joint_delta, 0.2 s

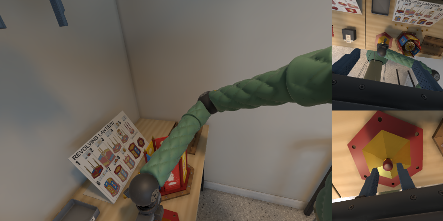R joints 55 37 -88 118 55 -86 74, 559 -57 89, 0 0 -100, 12 -99 0, 38. L joints 120 20 -94 89 -62 97 -110, 737 -65 747, 0 0 -100, 0 -100 0, 110. Torso joints 872. Base. Camera 350 162 710, 39 -79 -48, -92 -39 -9

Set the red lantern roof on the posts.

R493499497492491508496500 L500500500500500500500500
